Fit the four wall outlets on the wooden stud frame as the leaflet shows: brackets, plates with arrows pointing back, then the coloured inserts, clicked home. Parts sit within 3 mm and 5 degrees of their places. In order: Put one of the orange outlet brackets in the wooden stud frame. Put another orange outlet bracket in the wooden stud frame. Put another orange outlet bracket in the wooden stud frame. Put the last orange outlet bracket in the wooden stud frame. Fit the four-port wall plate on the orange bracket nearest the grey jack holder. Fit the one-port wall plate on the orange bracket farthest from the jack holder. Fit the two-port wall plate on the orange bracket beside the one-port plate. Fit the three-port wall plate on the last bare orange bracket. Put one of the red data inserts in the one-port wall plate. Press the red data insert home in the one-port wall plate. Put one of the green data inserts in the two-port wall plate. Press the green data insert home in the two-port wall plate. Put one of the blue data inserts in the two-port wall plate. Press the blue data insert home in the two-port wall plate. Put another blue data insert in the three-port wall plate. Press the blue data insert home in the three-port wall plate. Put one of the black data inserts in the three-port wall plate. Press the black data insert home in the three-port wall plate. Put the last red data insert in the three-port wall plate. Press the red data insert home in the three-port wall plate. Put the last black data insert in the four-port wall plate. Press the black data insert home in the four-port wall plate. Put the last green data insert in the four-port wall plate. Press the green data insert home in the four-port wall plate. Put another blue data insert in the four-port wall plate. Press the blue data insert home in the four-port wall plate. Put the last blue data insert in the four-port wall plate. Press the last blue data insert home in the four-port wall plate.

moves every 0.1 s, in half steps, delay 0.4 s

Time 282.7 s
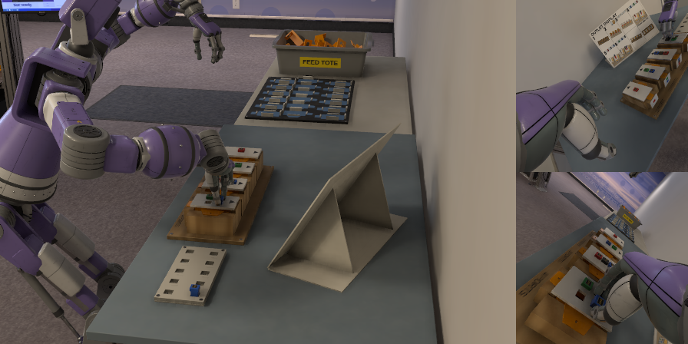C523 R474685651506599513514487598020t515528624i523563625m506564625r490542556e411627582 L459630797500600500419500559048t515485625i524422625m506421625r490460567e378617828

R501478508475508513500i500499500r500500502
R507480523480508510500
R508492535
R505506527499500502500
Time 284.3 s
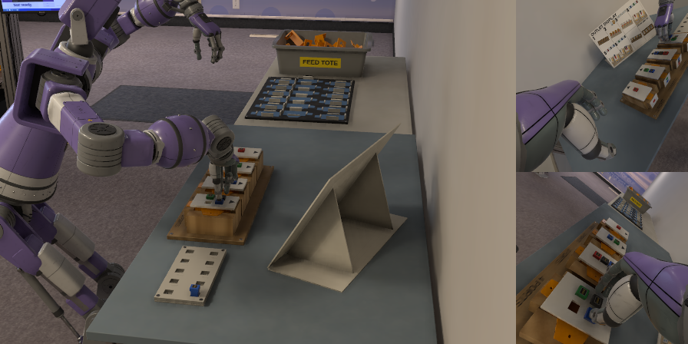C523 R476684656500600499518501598027t516526624i523568625m506568625r490540566e418627586 L459630797500600500419500559048t515485625i524422625m506421625r490460567e378617828

R495480486
R499490494
hold
hold
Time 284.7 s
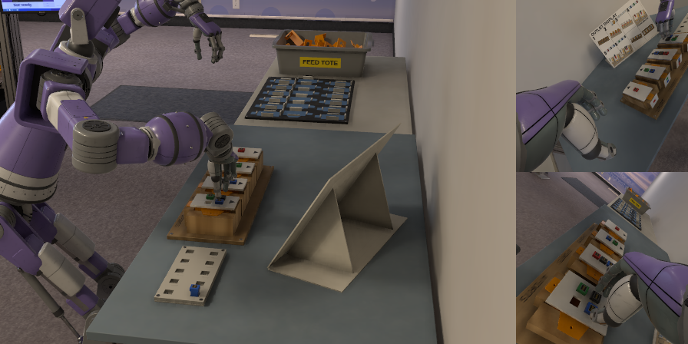C523 R475680652500600500518500598027t515526624i523568625m506568625r490540566e416625584 L459630797500600500419500559048t515485625i524422625m506421625r490460567e378616828

R495506451
R488510402503500500500
R485512374506500499500
R483512372506500499500
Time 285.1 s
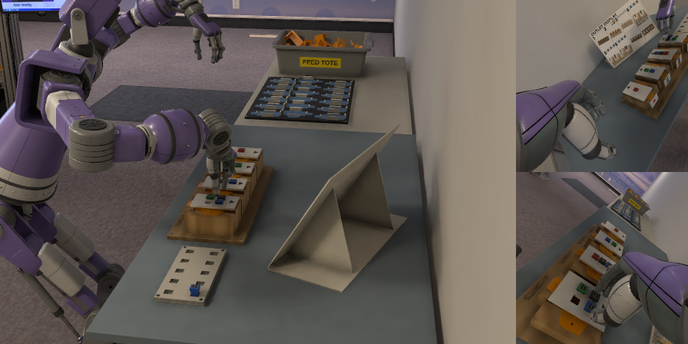C523 R475678651500600500518500598027t515526624i523568625m506568625r490540566e414624584 L459630797500600500419500559048t515485625i524422625m506421625r490460567e378616828

R486512375504500498500
R486512375503500500500
R487512378503498500500
R485512376503498500500
